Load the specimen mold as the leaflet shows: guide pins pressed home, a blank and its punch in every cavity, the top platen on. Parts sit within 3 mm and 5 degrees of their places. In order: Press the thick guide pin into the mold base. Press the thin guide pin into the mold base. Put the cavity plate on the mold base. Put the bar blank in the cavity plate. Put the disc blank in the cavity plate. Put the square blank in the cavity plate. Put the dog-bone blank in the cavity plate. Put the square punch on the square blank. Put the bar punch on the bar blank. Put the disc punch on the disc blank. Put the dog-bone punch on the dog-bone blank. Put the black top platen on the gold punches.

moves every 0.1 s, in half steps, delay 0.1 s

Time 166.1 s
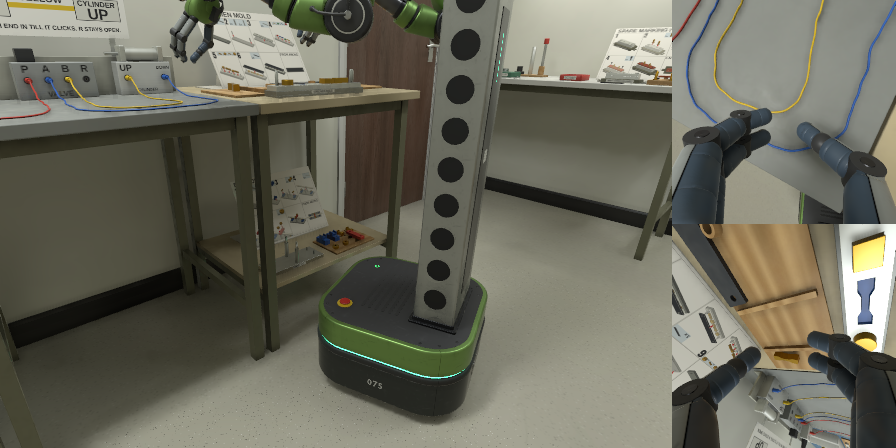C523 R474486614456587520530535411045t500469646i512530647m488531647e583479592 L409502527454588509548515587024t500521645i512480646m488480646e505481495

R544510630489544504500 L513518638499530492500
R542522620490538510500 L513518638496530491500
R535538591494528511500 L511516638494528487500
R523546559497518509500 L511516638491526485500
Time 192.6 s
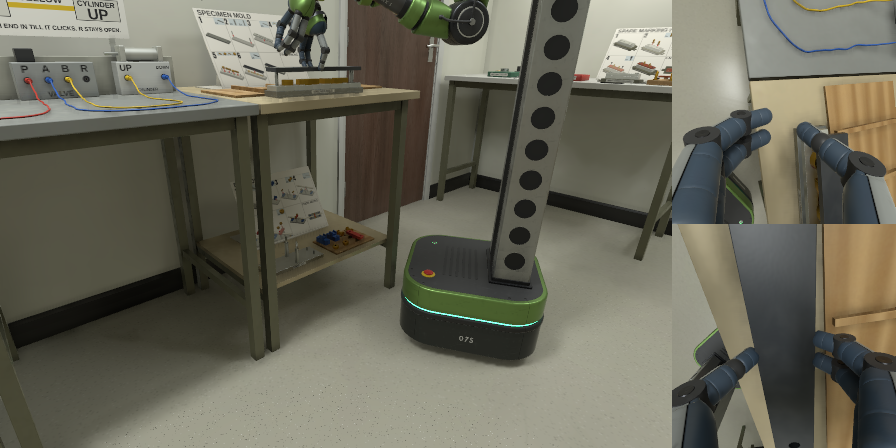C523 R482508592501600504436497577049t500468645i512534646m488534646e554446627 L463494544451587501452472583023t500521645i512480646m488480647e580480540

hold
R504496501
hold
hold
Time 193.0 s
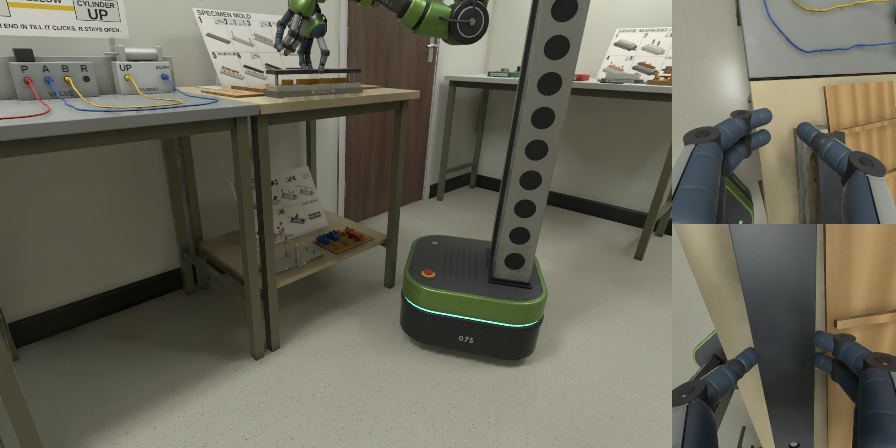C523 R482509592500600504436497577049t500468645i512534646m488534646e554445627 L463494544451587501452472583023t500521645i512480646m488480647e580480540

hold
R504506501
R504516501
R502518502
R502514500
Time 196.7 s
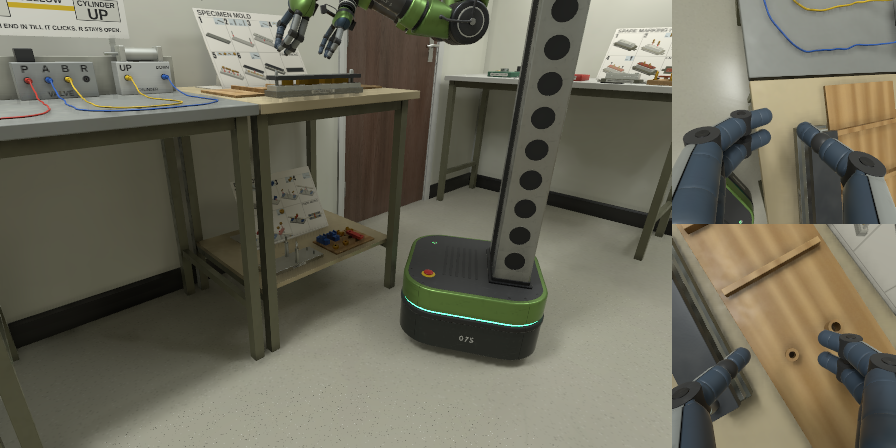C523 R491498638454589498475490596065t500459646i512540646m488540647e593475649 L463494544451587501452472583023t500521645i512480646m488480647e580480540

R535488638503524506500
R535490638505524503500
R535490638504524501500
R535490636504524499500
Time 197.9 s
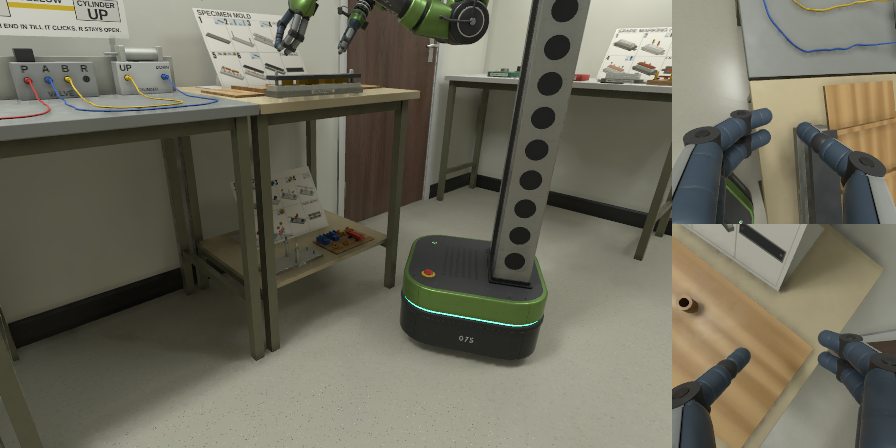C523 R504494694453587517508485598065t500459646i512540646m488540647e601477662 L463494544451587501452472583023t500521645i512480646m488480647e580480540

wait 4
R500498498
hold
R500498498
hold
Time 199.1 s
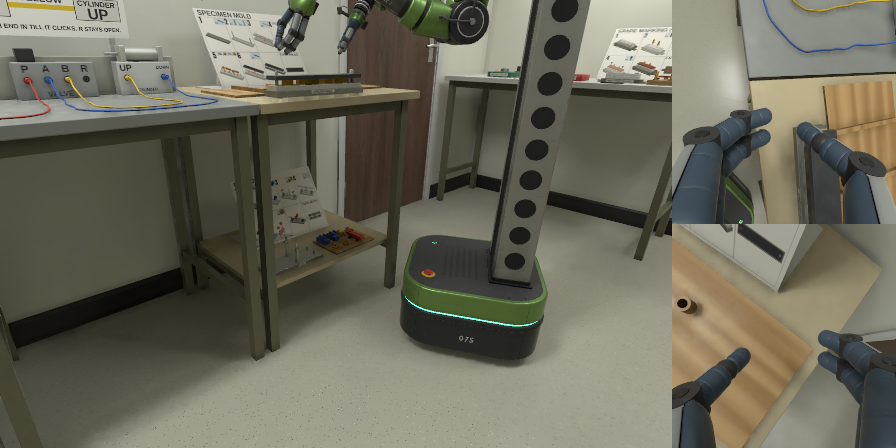C523 R504494694453587518508484598065t500459646i512540646m488540647e601477662 L464493544451587501452472583025t500522645i512480646m488479647e580480540

L534432463
L553442444
L568460429
L575480421
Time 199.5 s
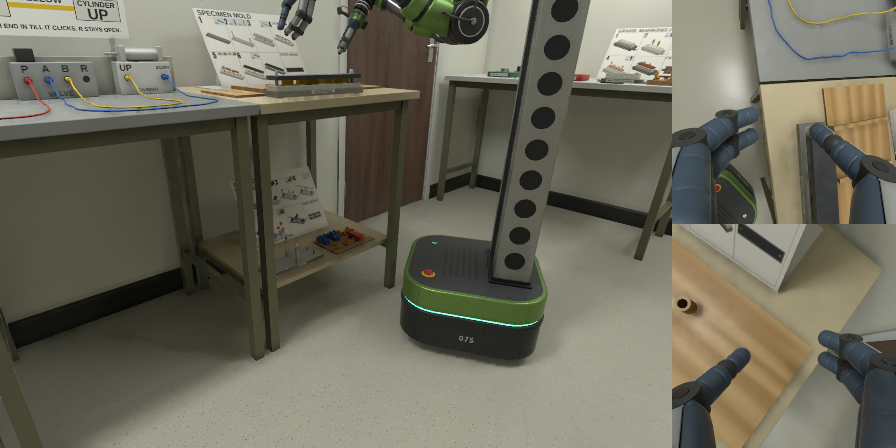C523 R504494694453587518508484598065t500459646i512540646m488540647e601477662 L471482536450587501452471583049t500534645i512468647m488467647e581480539

L574494424
L558506439
L541516458
L524514475
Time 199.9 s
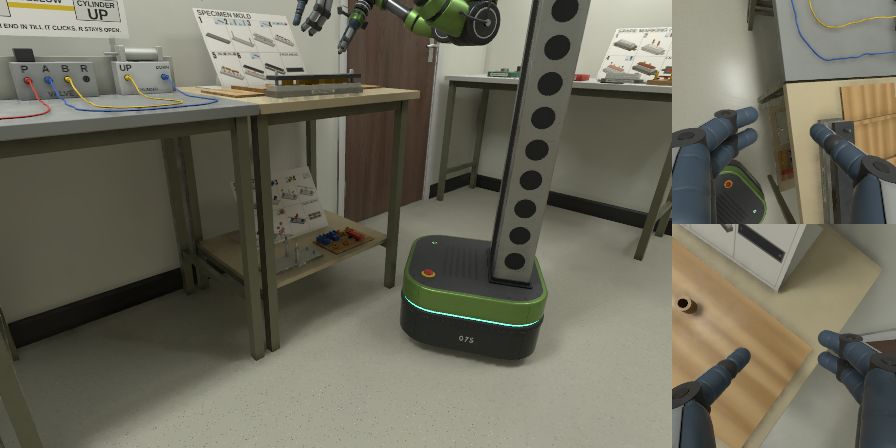C523 R504494694453587518508484598065t500459646i512540646m488540647e601477662 L480482526450587501452471583049t500534645i512467647m488467647e586481539

hold
L506504497
hold
hold
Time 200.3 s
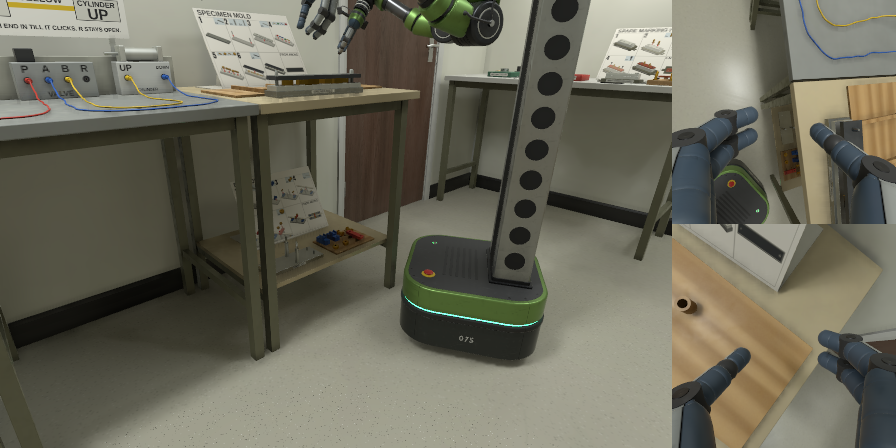C523 R504494694453587518508484598065t500459646i512540646m488540647e600477662 L482484524450587501452472583049t500534645i512467647m488467647e588481539

hold
L502498500
hold
hold
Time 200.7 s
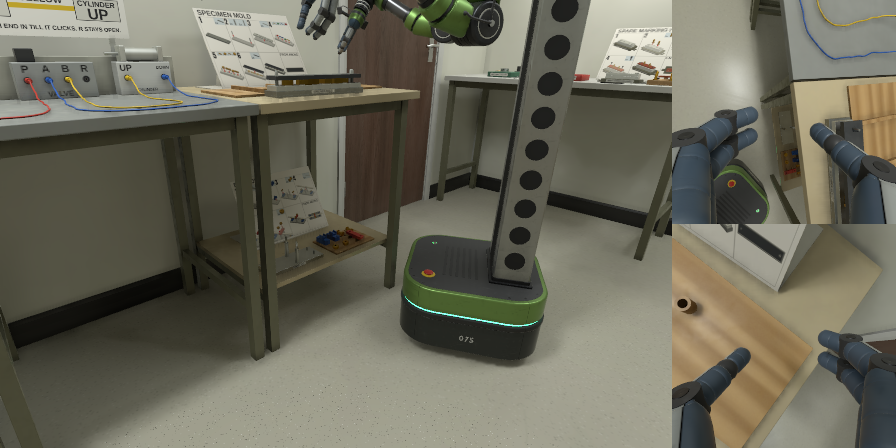C523 R504494694453587518508484598065t500459646i512540646m488540647e601477662 L482484524451587501452472583049t500534645i512467647m488467647e588481540

hold
hold
hold
hold
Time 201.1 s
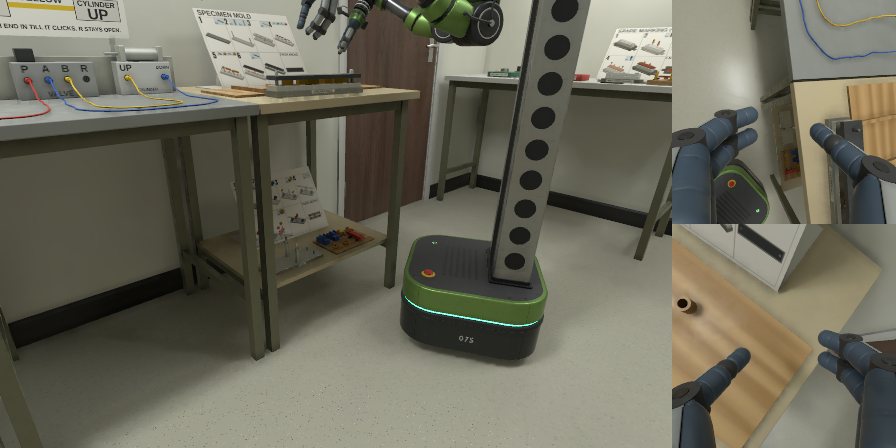C523 R504494694453587518508484598065t500459646i512540646m488540647e601477662 L482484524451587501452472583049t500534645i512467647m488467647e588481540

done
